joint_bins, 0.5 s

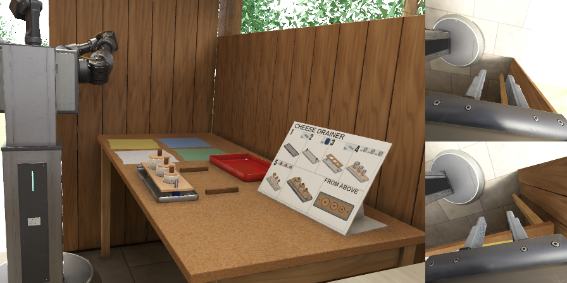R joints 115 16 -107 127 -68 13 -70, 400 -111 183, 0 -1 -100, 100 0 0, 42. L joints 114 17 -107 129 -69 12 111, 398 120 181, 0 0 -100, 100 1 0, 40. Torso joints 714. Base. Camera -1793 -141 458, 92 -34 -19, -34 -94 6

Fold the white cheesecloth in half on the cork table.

128 128 128 129 128 128 128 97 128 128 128 128 128 128 128 93 128 131 128 82
